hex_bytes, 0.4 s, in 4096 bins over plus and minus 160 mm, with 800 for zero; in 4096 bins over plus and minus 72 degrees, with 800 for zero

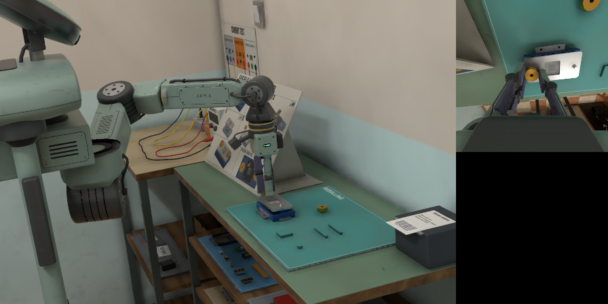R 37 578 1671, 0 100 0, 19 0 -98, 24. Camera 638, -3 27 96, 99 11 0

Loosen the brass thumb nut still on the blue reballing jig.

7FC7F77FE801802292D44
